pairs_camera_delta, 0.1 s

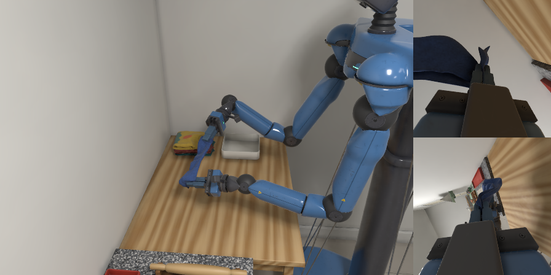R 0 9 1365, -47 74 -48, 25 63 73, 8. L -63 178 1284, -94 2 34, -15 88 -46, 7. Base. Camera 937, -5 -88 -48

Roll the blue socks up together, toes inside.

R: position x=-2 y=+7 z=+8 rotation rx=-0.5 ry=-1.8 rz=-0.9 grip=-1 | L: position x=-8 y=-7 z=-9 rotation rx=+3.5 ry=-1.1 rz=+1.1 grip=-1 | base forward=+0 left=+0 turn_left=+0.0
